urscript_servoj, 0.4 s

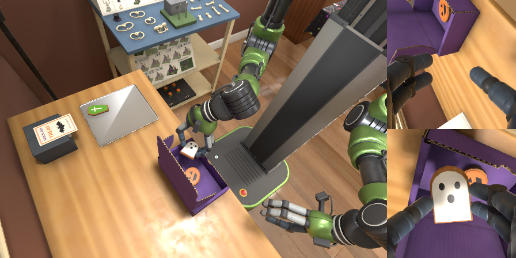R joints -33 -3 113 -42 -94 -88, 472 -59 892, 29 15 -95, -48 88 -1, 39, tips 0 -28 145, 12 27 146, -12 28 147. L joints 25 -15 125 16 -103 -80, 416 222 927, 48 -68 -56, -24 51 -83, 40, tips 0 29 146, 12 -28 147, -12 -28 147. Torso joints 657. Base. Camera 680 145 1486, -36 -37 -86, -82 56 11
servoj([-0.5775, -0.0604, 1.9780, -0.7302, -1.6327, -1.5273]) # right
rq_move(176) # right
set_thumb([0.000, -0.028, 0.145]) # right
set_index([0.012, 0.027, 0.146]) # right
set_middle([-0.012, 0.028, 0.147]) # right
servoj([0.4446, -0.2679, 2.1895, 0.2775, -1.8004, -1.3904]) # left
rq_move(174) # left
set_thumb([0.000, 0.029, 0.146]) # left
set_index([0.012, -0.028, 0.147]) # left
set_middle([-0.012, -0.028, 0.147]) # left
set_torso([0.657])
set_base([0.000, 0.000, 0.0000])

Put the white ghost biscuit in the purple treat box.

servoj([-0.6635, 0.0491, 1.8410, -0.7439, -1.6730, -1.4633]) # right
rq_move(206) # right
set_thumb([0.000, -0.021, 0.143]) # right
set_index([0.012, 0.021, 0.145]) # right
set_middle([-0.012, 0.021, 0.145]) # right
servoj([0.4455, -0.2698, 2.1914, 0.2784, -1.7999, -1.3914]) # left
set_thumb([0.000, 0.028, 0.146]) # left
